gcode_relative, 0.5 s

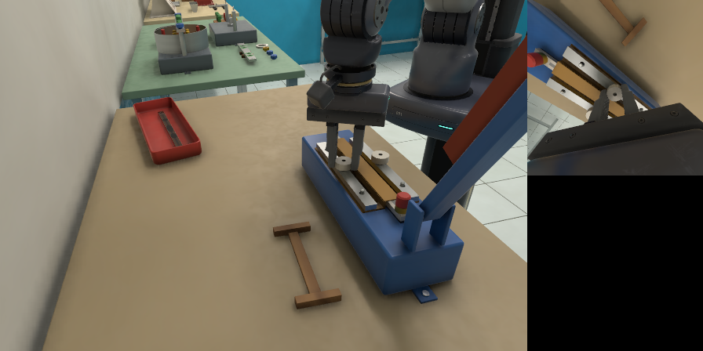R 563 90 99, 0 1 -100, 48 -88 -1, 25. Base. Camera 983 391 399, -54 -65 -54, -74 67 -5

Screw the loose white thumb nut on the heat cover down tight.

G91 G1 X-0.5 Y-0.1 Z-0.3 A-0.5 B-0.1 C-59.5 S0.0
